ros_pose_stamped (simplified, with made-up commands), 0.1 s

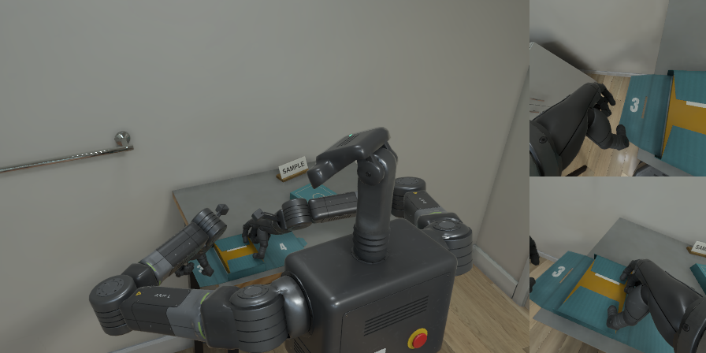R 512 6 28, 2 38 -92, 100 -5 0, 37, tips 15 11 112, 15 82 113, 6 43 74, -10 40 66, -21 39 59. L 495 175 16, -10 -20 -97, -76 -61 21, 27, tips 16 -18 107, 16 -76 108, 6 -44 75, -10 -40 66, -21 -39 59. Base. Camera -581 545 1073, 74 -39 -55, -46 -89 3
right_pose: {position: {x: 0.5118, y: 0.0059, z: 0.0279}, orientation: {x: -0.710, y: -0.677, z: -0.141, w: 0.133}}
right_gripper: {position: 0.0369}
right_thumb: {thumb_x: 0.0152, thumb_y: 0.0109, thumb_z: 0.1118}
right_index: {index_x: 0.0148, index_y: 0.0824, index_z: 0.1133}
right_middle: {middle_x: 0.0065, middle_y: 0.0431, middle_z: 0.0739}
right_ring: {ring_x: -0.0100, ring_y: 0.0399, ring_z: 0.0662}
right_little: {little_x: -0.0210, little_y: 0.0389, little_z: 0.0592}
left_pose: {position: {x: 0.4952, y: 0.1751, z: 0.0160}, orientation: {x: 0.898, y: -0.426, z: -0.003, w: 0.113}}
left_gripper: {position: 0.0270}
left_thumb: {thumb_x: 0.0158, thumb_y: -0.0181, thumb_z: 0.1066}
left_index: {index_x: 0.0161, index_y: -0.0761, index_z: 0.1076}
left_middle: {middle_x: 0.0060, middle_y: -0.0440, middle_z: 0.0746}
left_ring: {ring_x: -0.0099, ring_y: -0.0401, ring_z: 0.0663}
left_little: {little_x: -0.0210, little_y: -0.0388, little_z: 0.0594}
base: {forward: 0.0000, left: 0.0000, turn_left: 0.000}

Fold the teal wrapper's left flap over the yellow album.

right_pose: {position: {x: 0.5120, y: 0.0051, z: 0.0163}, orientation: {x: -0.715, y: -0.673, z: -0.134, w: 0.137}}
right_gripper: {position: 0.0219}
right_thumb: {thumb_x: 0.0122, thumb_y: 0.0159, thumb_z: 0.1128}
right_index: {index_x: 0.0148, index_y: 0.0824, index_z: 0.1143}
right_middle: {middle_x: 0.0067, middle_y: 0.0432, middle_z: 0.0740}
right_ring: {ring_x: -0.0101, ring_y: 0.0400, ring_z: 0.0668}
right_little: {little_x: -0.0207, little_y: 0.0388, little_z: 0.0592}
left_pose: {position: {x: 0.4969, y: 0.1727, z: 0.0094}, orientation: {x: 0.898, y: -0.426, z: -0.004, w: 0.113}}
left_gripper: {position: 0.0271}
left_thumb: {thumb_x: 0.0159, thumb_y: -0.0180, thumb_z: 0.1066}
left_index: {index_x: 0.0156, index_y: -0.0764, index_z: 0.1082}
left_middle: {middle_x: 0.0060, middle_y: -0.0434, middle_z: 0.0743}
left_ring: {ring_x: -0.0093, ring_y: -0.0402, ring_z: 0.0663}
left_little: {little_x: -0.0215, little_y: -0.0388, little_z: 0.0593}
